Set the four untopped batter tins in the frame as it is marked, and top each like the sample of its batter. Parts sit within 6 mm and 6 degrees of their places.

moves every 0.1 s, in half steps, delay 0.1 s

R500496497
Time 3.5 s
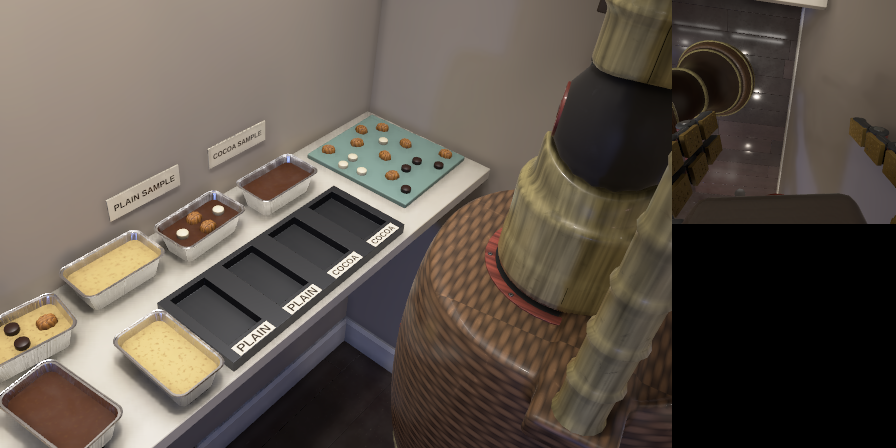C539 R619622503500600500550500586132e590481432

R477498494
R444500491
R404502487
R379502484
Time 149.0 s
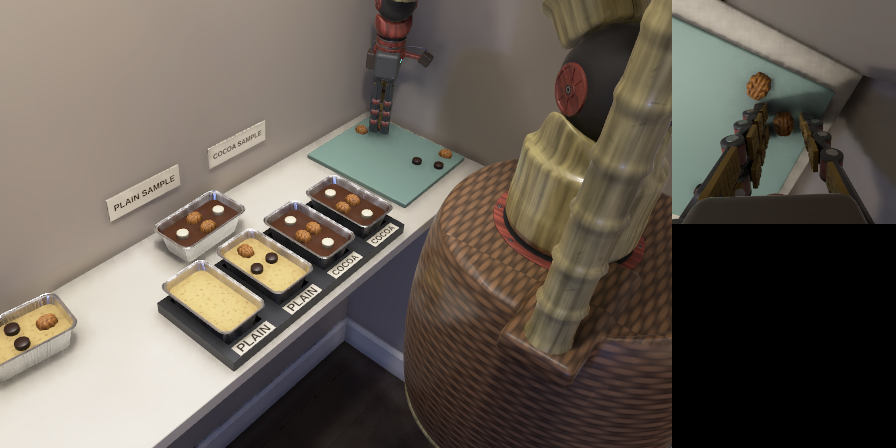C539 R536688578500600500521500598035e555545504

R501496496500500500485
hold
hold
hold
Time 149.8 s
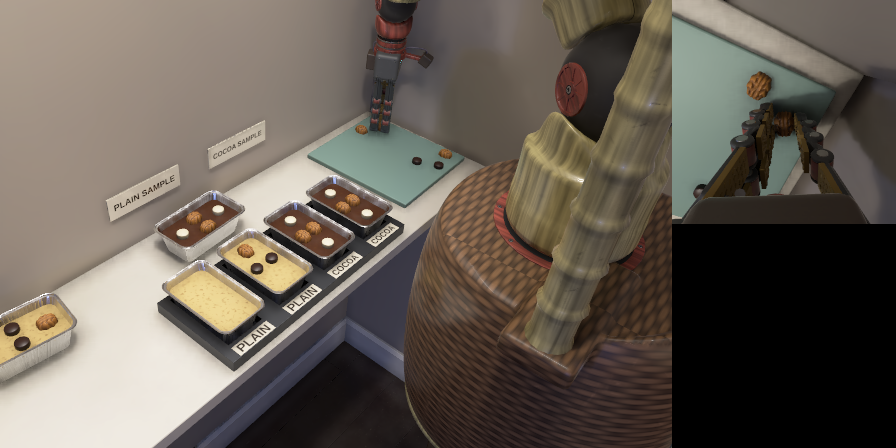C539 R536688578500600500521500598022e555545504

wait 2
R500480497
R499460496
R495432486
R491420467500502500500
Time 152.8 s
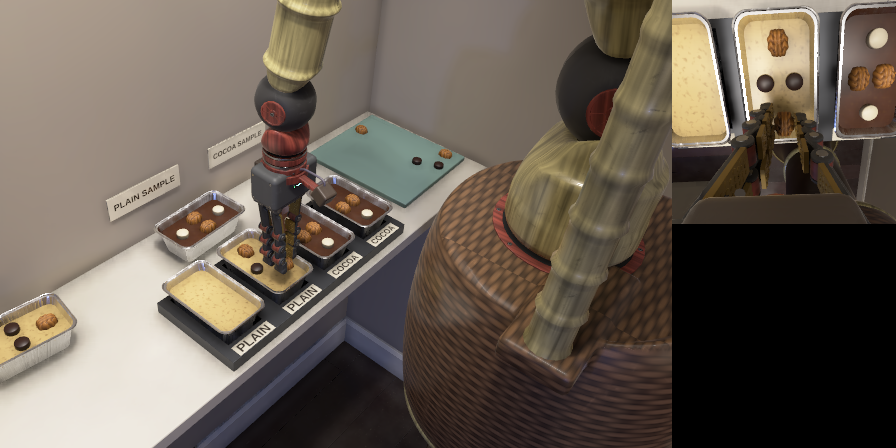C539 R487674444500600501565499576022e516504432

hold
hold
hold
hold
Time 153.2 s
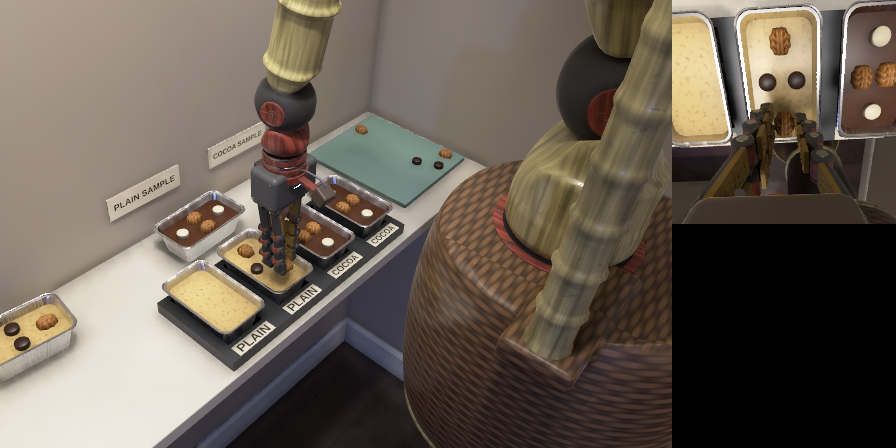C539 R487674444500600500565500576022e516504432

hold
R503498503
hold
hold
R504498501
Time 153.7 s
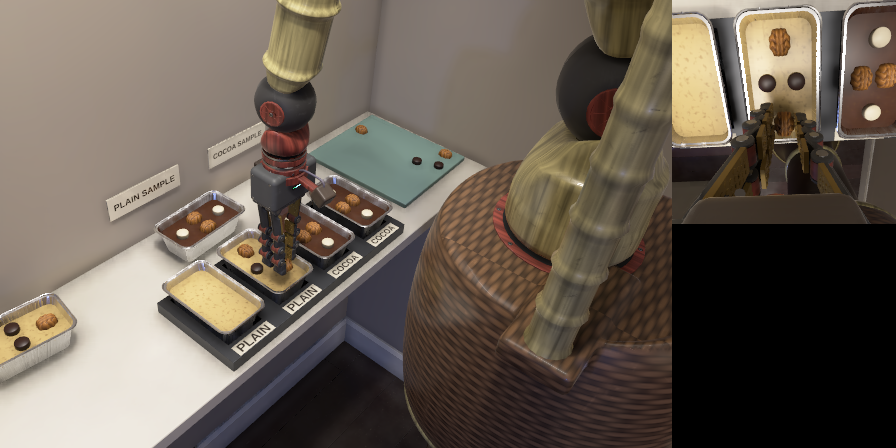C539 R487674445500600500565500576022e516504432

hold
R503500500
R503508500500498500500
R503518500
R503526500
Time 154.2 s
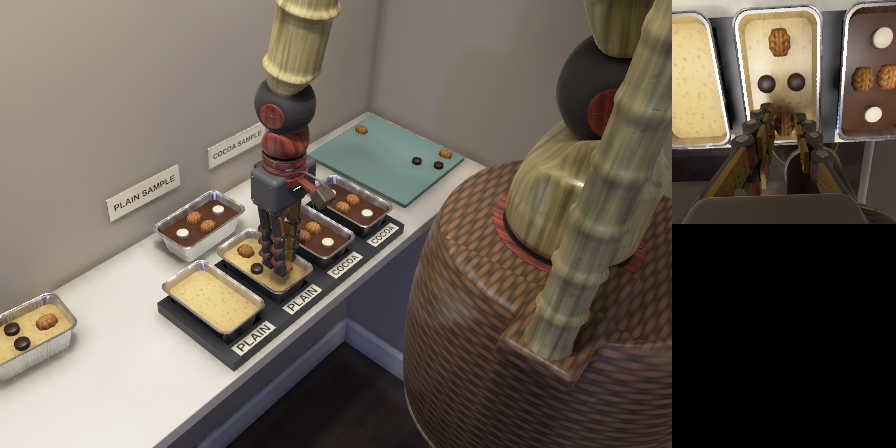C539 R488675445500600500564500577022e515505432

R503524500
R503516500
R503506500499500501506
R503500500
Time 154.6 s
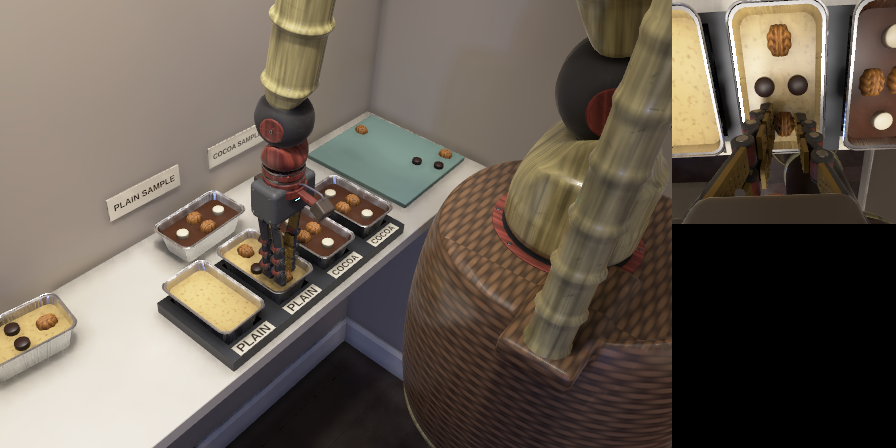C539 R488680445500600500564500577022e512509434

hold
hold
hold
hold
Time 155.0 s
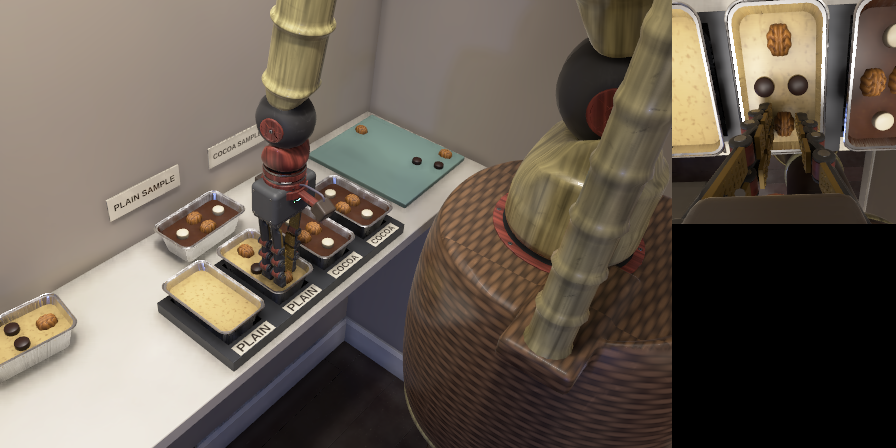C539 R488681445500600500564500577028e512510434

hold
hold
R503480500
R504460501
R508434509
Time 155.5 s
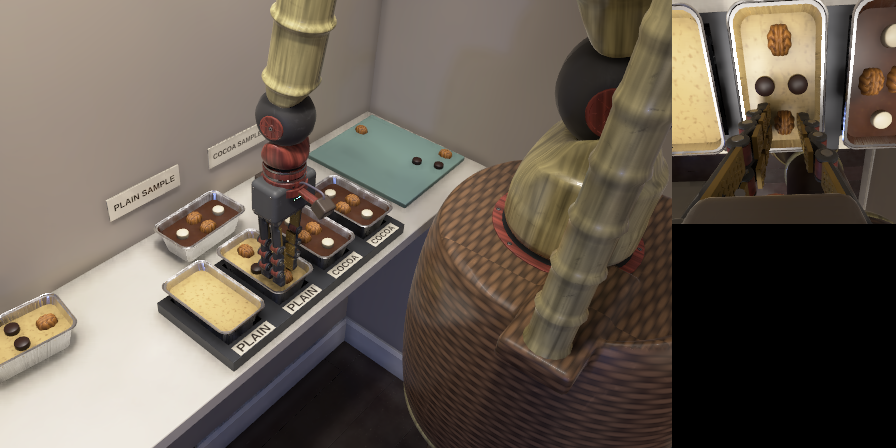C539 R487678445500600500564500577028e513509434

R520426520500504500505
R538446553500518500500
R558478586501532499500
R571500604500538497500
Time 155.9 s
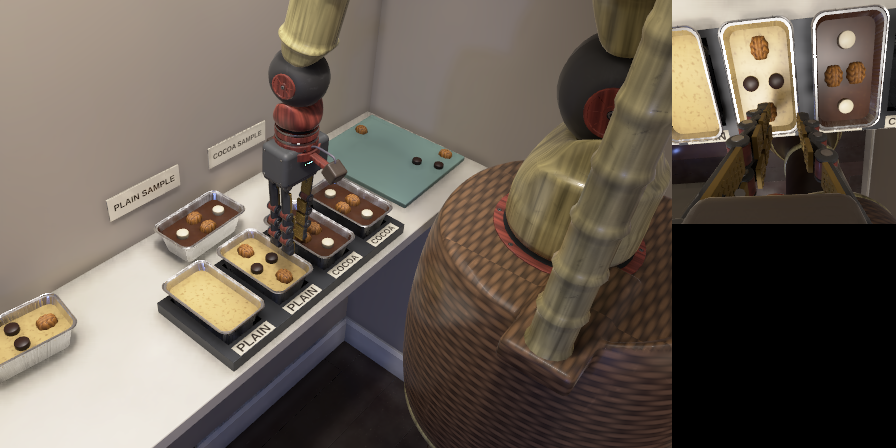C539 R493667452499600500570501571029e523499434

R574508607500538500500
R575510606500538500500
R576508604501538499500
R574508604503538497500
